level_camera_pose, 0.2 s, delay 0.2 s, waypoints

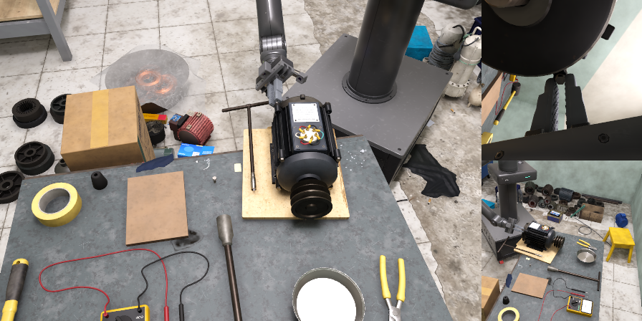R 80 711 770, -2 0 -100, 61 -79 -2, 10. Camera 871, -1 78 62, 100 1 0
R520678443498500400561421498010

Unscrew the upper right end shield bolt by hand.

R521677443498500400586450498014
